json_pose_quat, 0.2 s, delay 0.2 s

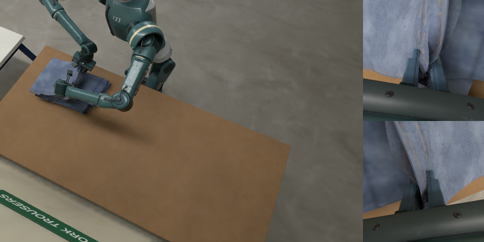R 426 9 159, 57 -18 -80, 51 -69 52, 12. L 517 78 159, 2 -59 -81, -50 69 -52, 13. Base. Camera 263 881 1181, -17 -27 -95, -85 53 0
{"right": {"position": [0.426, 0.009, 0.159], "rotation": [0.197, 0.886, 0.342, 0.245], "gripper": 0.012}, "left": {"position": [0.517, 0.078, 0.159], "rotation": [0.072, 0.251, -0.917, 0.302], "gripper": 0.013}, "base": [0.000, 0.000, 0.000]}

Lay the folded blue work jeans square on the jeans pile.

{"right": {"position": [0.418, 0.021, 0.135], "rotation": [0.195, 0.886, 0.341, 0.245], "gripper": 0.006}, "left": {"position": [0.510, 0.090, 0.134], "rotation": [0.071, 0.251, -0.918, 0.300], "gripper": 0.006}}
